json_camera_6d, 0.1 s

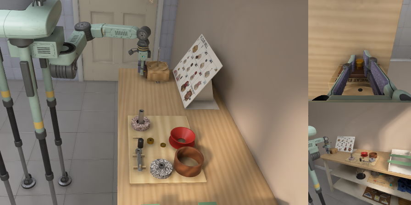R -77 -193 1730, -8 82 57, -10 -58 81, 19. Base. Camera 1710, 8 -82 -57
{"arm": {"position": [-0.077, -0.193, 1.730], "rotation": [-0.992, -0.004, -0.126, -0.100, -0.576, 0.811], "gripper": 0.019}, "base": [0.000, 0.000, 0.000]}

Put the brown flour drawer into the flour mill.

{"arm": {"position": [-0.077, -0.193, 1.730], "rotation": [-0.992, -0.004, -0.126, -0.100, -0.576, 0.811], "gripper": 0.040}, "base": [0.000, 0.000, 0.000]}
